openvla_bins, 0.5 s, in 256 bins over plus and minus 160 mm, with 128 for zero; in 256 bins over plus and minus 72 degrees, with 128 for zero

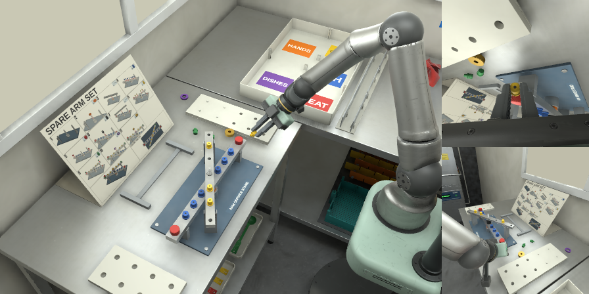R 122 -53 1436, -67 63 40, 49 78 -39, 13. Camera 1089, 0 -68 -73

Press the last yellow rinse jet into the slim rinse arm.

98 120 72 175 133 100 0
